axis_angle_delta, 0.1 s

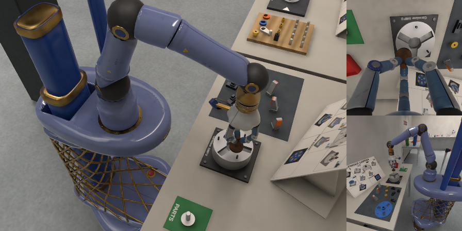R 487 6 1011, 0 0 -100, 52 85 0, 8, tips 0 -14 146, 9 5 146, -11 6 146. Base. Camera 550 -569 1817, -27 56 -78, 91 42 -2

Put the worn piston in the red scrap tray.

position: 2.1 -5.6 0.5; rotation: -0.01 0.00 -1.00 3.1; gripper: 0.0; thumb: 0.0 1.2 -0.6; index: -1.5 -0.9 -1.0; middle: 1.5 -0.8 -0.9
base: 0.0 0.0 0.0
